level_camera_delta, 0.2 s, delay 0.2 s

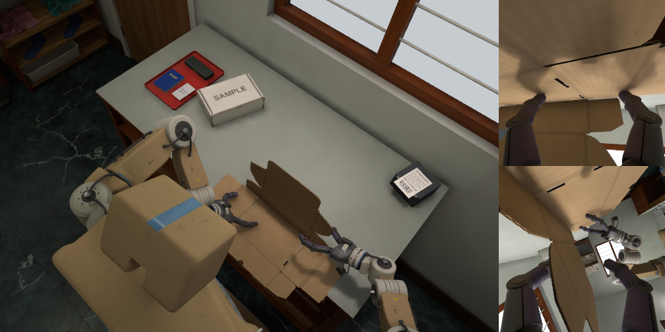R 217 1100 433, -74 29 61, -67 -42 -62, 69, tips 0 -43 146, 0 43 146. L 12 1212 560, 64 66 39, -53 1 85, 116, tips 0 67 146, 0 -66 147. Base. Camera 1227, 2 85 52, 100 -2 0

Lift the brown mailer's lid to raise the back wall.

R464525458520488465496t500503500i500500500 L499507499500500502501t500500500i500498500 B500500500
